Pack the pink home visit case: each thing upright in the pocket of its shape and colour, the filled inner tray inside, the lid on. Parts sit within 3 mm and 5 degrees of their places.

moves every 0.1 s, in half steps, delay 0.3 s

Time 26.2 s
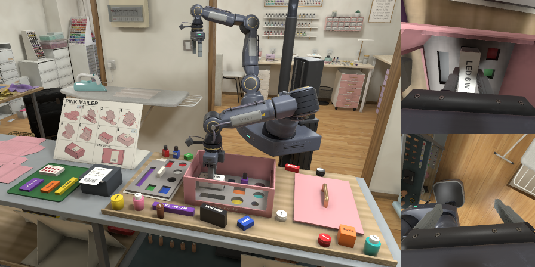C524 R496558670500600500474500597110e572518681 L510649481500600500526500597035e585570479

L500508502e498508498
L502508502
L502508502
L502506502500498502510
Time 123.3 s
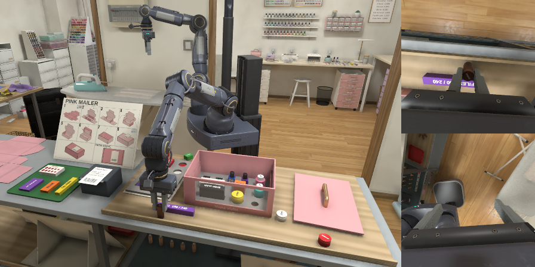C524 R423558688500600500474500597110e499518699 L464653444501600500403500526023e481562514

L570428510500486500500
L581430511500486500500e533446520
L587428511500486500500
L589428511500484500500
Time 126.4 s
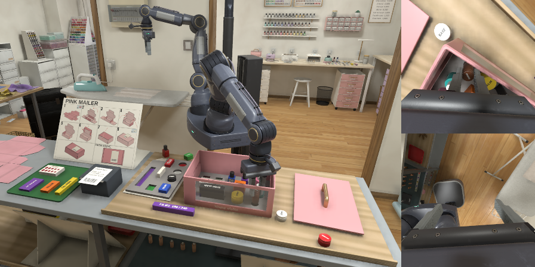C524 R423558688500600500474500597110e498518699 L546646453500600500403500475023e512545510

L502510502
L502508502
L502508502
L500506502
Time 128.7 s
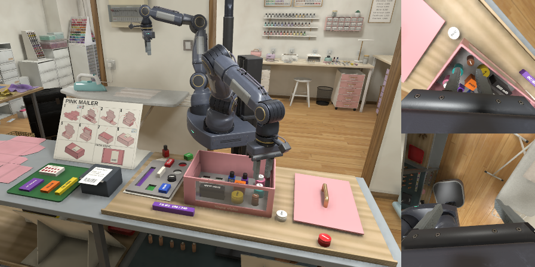C524 R423558688500600500474500597110e498518699 L550626451498600504406500465036e515542513

L546510471513470511500
L537536476510474509500
L529562484508480506500
L515578491504490504500
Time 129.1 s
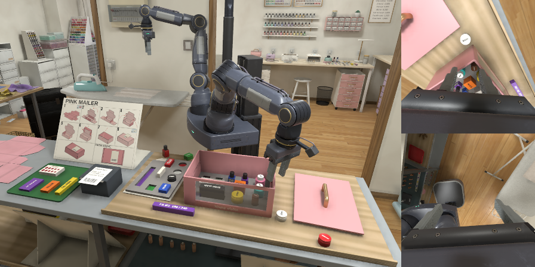C524 R423558688500600500474500597110e498518699 L560624444490598515417500444045e525555502

L504584498
L500576502
L500560502
L502540502e492524494
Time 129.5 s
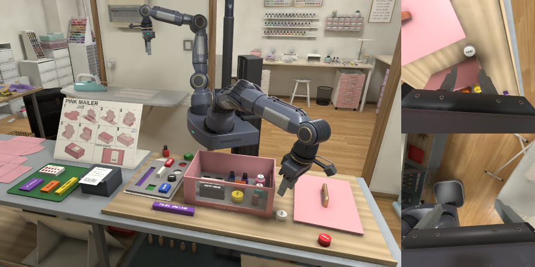C524 R423558687500600500474500597110e498518699 L566636440483597520426501432045e536570495

L500524502
L500510502
hold
hold
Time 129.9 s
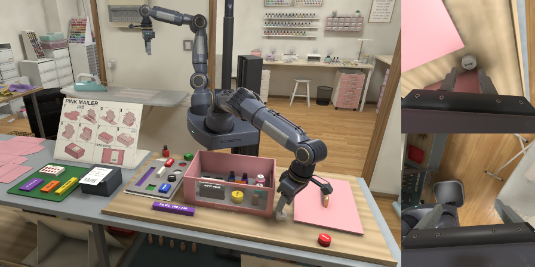C524 R423558688500600500474500597110e498518699 L566650440483597519426500432045e536576493

hold
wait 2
L500498504
hold
hold
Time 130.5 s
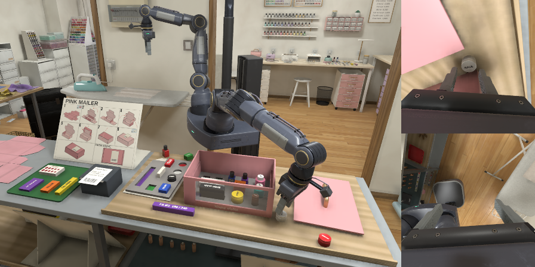C524 R423558687500600500474500597110e498518699 L566651440483597519426500433045e535577493

hold
L500504500
L500514500
L500522502
L500524502
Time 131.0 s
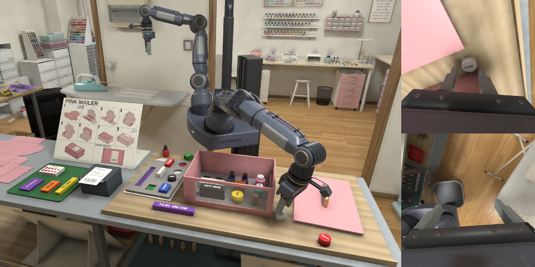C524 R423558688500600500474500597110e498518699 L566652440483597519426500433045e535577493

L500520502
L502512502
L500504502
L500500502
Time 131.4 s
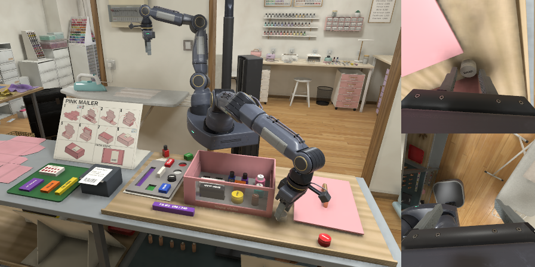C524 R423558687500600500474500597110e498518699 L566657440483597519426500433045e535580493

L500498502500500500460
L500498502500500500460
L500498502500500500460
hold
L500498502500500500460
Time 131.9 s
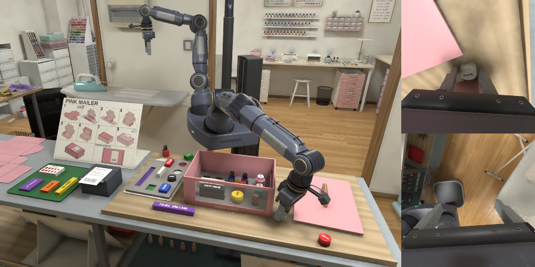C524 R423558687500600500474500597110e498518699 L566658440483597519426500432045e535580492

hold
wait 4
L502478504
L502456504
L500430502
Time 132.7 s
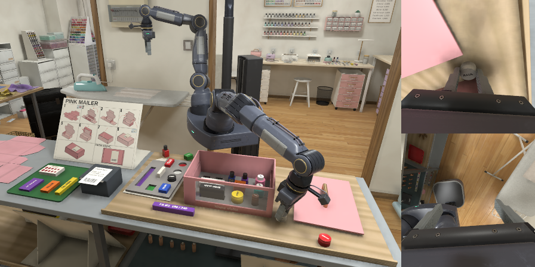C524 R423558687500600500474500597110e498518699 L566658440483597519426500432034e535581492

L500414502
L502400502
L500392504
L485400517500504502500
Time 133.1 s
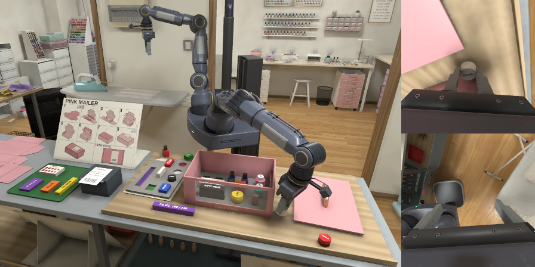C524 R423558688500600500474500597110e498518699 L566647440483597519426500432034e535573494

L464420532500508502500
L437450550500514500500e426424536
L420480565500520498500e411420547
L411496575502522500500e418422557
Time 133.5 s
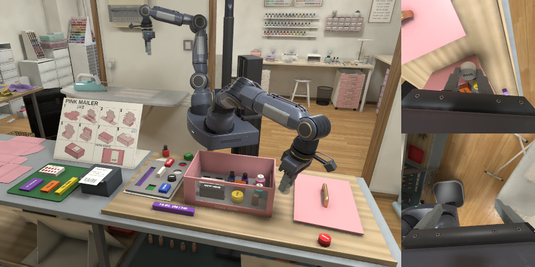C524 R423558687500600500474500597110e498518699 L564626442483597519425499434034e532561499

L413500575502522500500
L414500573502522500500
L414498573500522500500
L414498573500522500500
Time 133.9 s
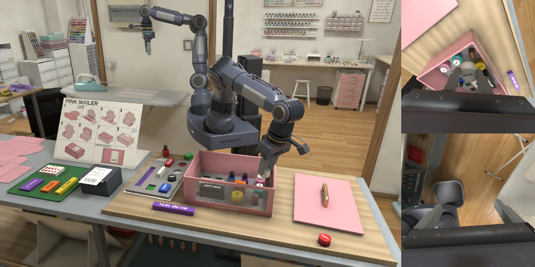C524 R423558688500600500474500597110e498518699 L549622454485597521418499443034e518548507

L416498571500522500500
L414498571502522500500
L412498573502522500500
L416498571500522500500
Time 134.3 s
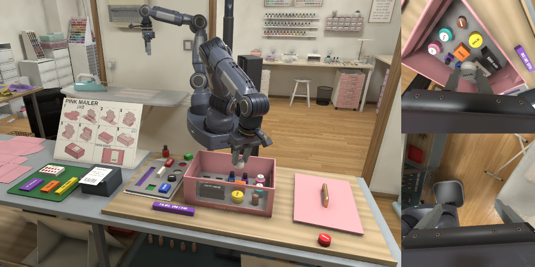C524 R423558688500600500474500597110e498518699 L530622469489597523410500457034e511533522

L416498569500522500500
L416498569500520502500
L414500571500520502500e510484535
L416504571502522500500e498490526
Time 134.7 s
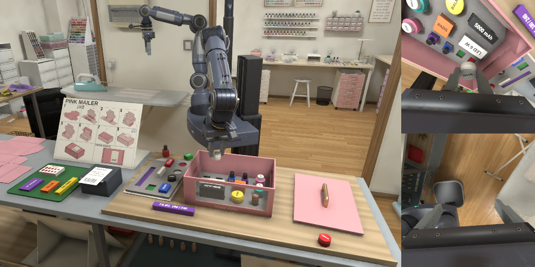C524 R423558688500600500474500597110e498518699 L511622484493597525404500473034e513524536

L418514567502522500500e487496517
L428542558500518500500e460504506
L443570547500514502500e434516496
L456586537500510502500
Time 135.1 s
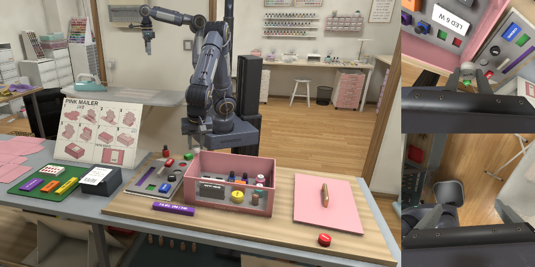C524 R423558688500600500474500597110e498518699 L492622499497597525401500489034e515520544

L466586528500508502500
L477576521500506500500
L487562513500504500500
L494542506
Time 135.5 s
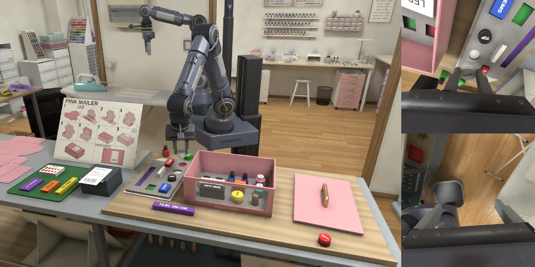C524 R423559688500600500474500597110e498518699 L477638510500597526400500501034e499525542

L498526502
L500512502
hold
hold
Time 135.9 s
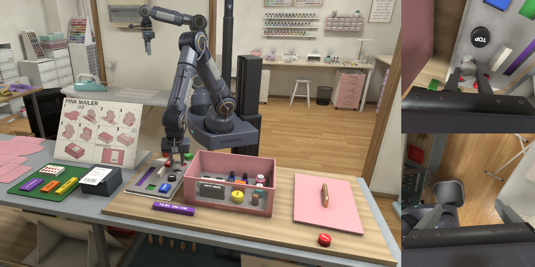C524 R423558688500600500474500597110e499518699 L474650513501597526400500504034e492530539

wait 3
L502498498
hold
hold
L502500500
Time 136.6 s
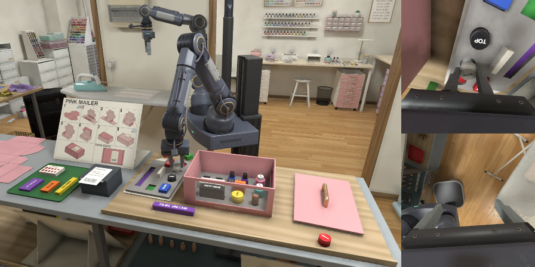C524 R423558688500600500474500597110e498518699 L474652513501597526400500504034e491531538

hold
L502500500
L502504500
L504508500
L504510500
L502510500
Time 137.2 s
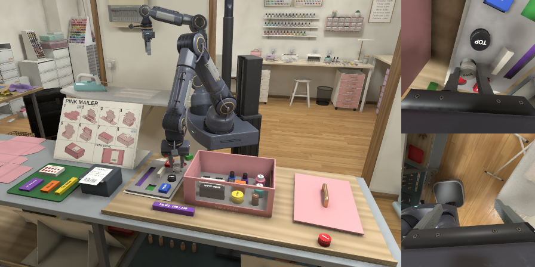C524 R423558688500600500474500597110e498518699 L474652512501597526400500504034e491531538

L502510500
L502510500
L502508502
L500506502
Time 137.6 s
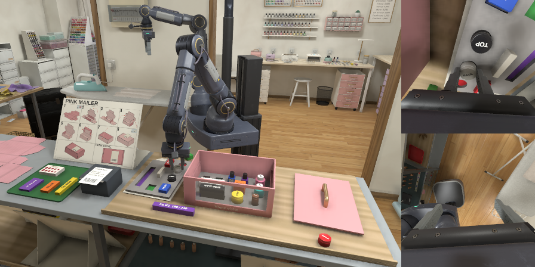C524 R423558688500600500474500597110e498518699 L474655512501597526400500504034e489532537

L502504500500500500510
L502502500500500500509
hold
hold
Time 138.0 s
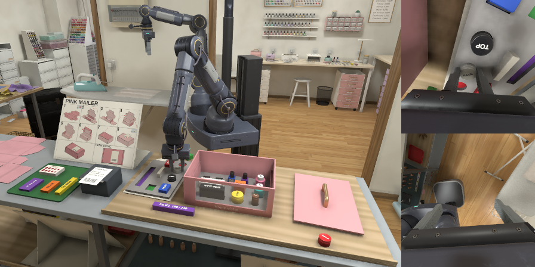C524 R423558688500600500474500597110e498518699 L474656512501597526400500504034e489533536

hold
hold
hold
hold
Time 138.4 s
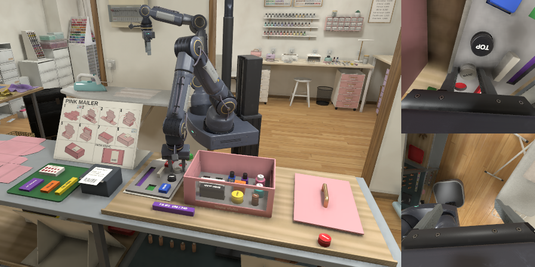C524 R423558688500600500474500597110e498518699 L474657512501597526400500504043e488533536

L500478504500502502500
L499460510498506502500
L492456528494514500500
L485462547492522500486
L478470561490528501500
L476476569488534503500
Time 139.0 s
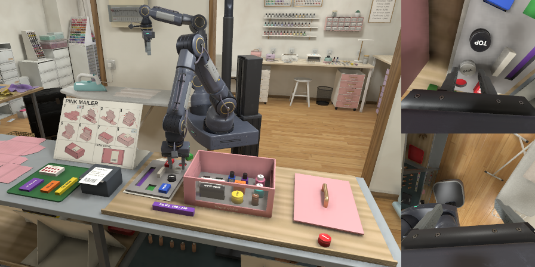C524 R423558688500600500474500597110e498518699 L474652513501597525400499506043e491530538

L476480573488536503500
L476480573488536505500
L474480573488536505500
L474478571490534505500
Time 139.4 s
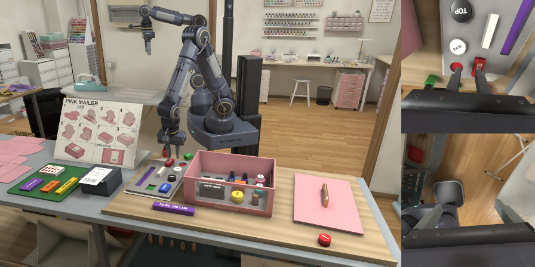C524 R423558688500600500474500597110e498518699 L469646525504598517403500526029e496523549

L474480571490534507500e515486545
L476484567492532508500
L479496555494526506500
L486510539496520504500
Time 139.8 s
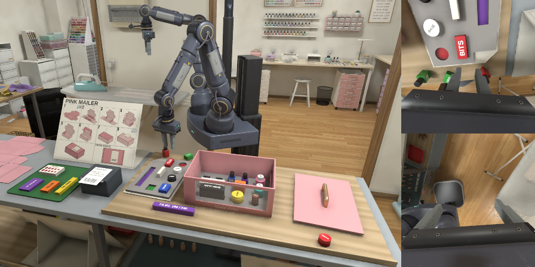C524 R423558688500600500474500597110e498518699 L463641541504600507414500551029e501519559

L493518524498512504500
L497518510
L502510502500502500500
hold
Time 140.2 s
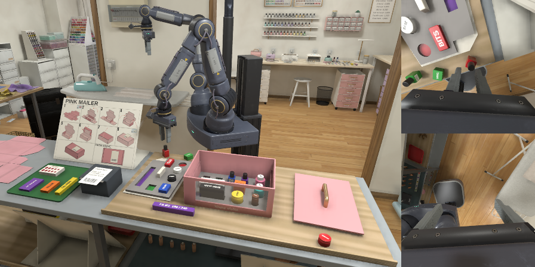C524 R423559688500600500474500597110e498518699 L458641553501600500426500567029e501518566

hold
L502510500
L502520500
L502528498
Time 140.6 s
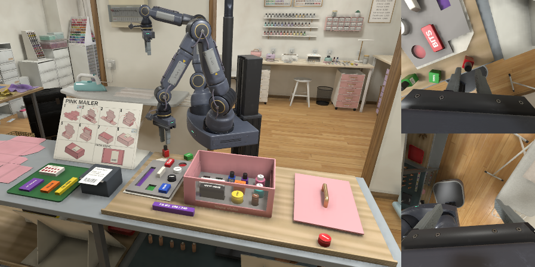C524 R423558688500600500474500597110e498518699 L458643554500600500428500569029e498519567

L502532500
L502526500
L502516500
hold
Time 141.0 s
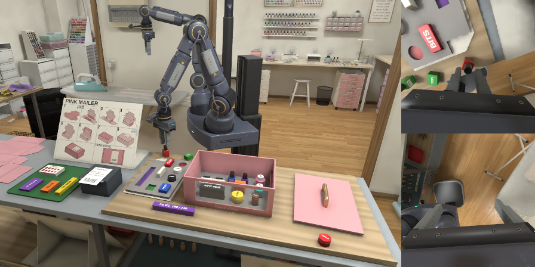C524 R423559688500600500474500597110e498518699 L458647554500600500428500569029e494520567

hold
hold
L500500498500500502472
hold
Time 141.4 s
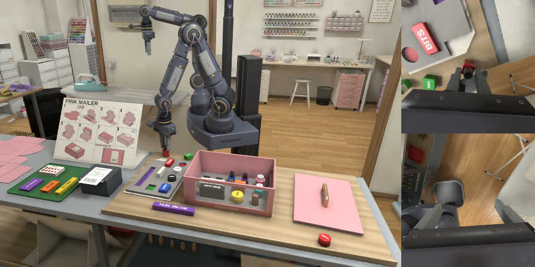C524 R423558688500600500474500597110e499518699 L458651554500600500428500569029e490522566

hold
hold
hold
hold
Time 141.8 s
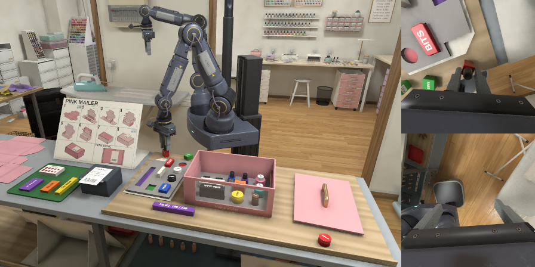C524 R423558688500600500474500597110e498518699 L458652554499600500428500569020e490522566

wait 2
L504480500
L504458500
L504436498
L509424490500504500500
L528428466500514498500
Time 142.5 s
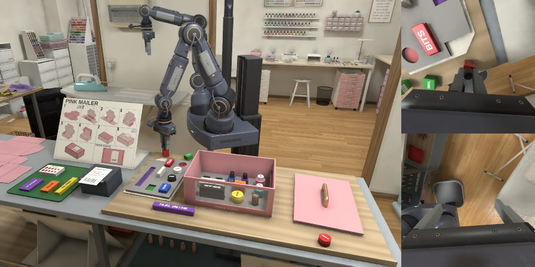C524 R423559688500600500474500597110e498518699 L458649554499600500428500569017e494520566

L548440441500524498500
L561452425500532500500
L565458422498534500500
L567460422498534498500
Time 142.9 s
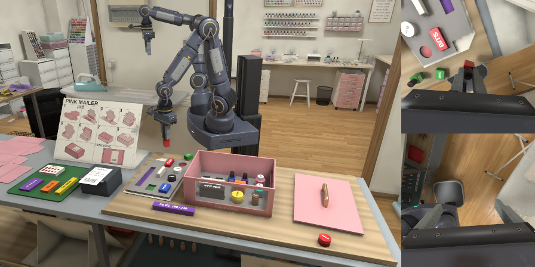C524 R423559688500600500474500597110e498518699 L460636551499600500431500572017e508516563

L565460422498534498500
L563462422498532498500e616548435
L563462422498532500500e607552448
L565466420498534500500e594550464
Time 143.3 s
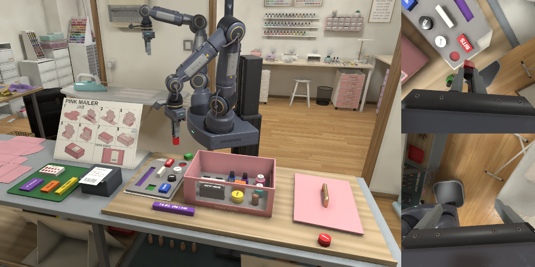C524 R423558688500600500474500597110e498518699 L473626535499600500450499587017e533518548

L569472418498536498500e580546477
L567488418498536498500e563544484
L565502420500536498500e551540485
L560530427500532498500e535536482
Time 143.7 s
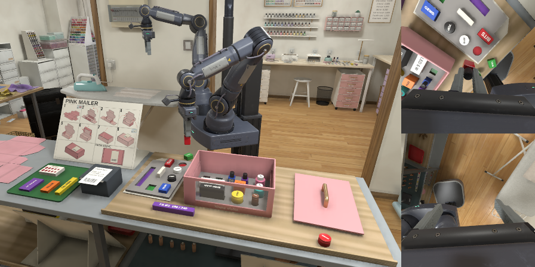C524 R423558688500600500474500597110e498517699 L487618518499600500473499596017e558529536

L547558443498524500500e521530477
L528580466498516500500e506526470
L511588485498508500500e494524466
L502578496e490522467
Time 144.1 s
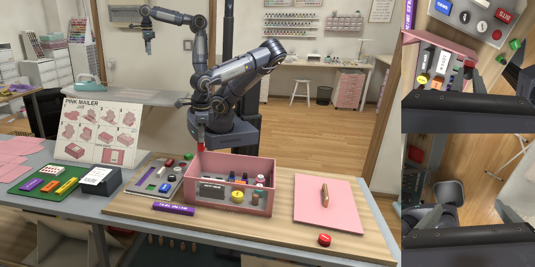C524 R423558688500600500474500597110e498518699 L501619501500600501498499600017e569538532

L502564500
L502542502
L500524502
L500510502
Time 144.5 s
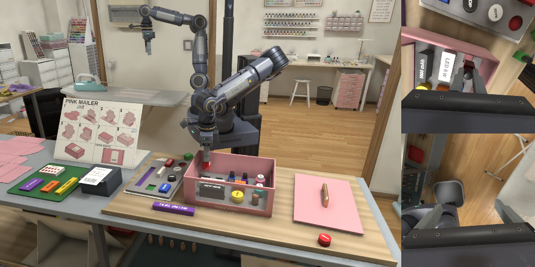C524 R423558688500600500474500597110e498518699 L505639496500600501506499600017e569545523

L500502502
hold
hold
L502500500
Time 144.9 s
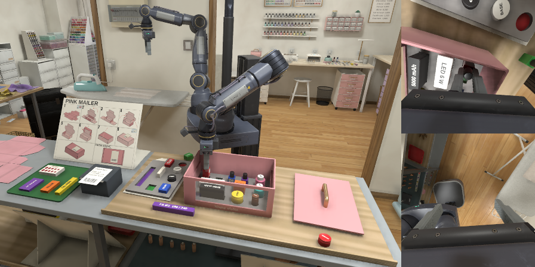C524 R423558688500600500474500597110e498518699 L505644496500600500506500600017e568546521

L500506500
L500510502500498500500
L500510502
L500510502
L500510502
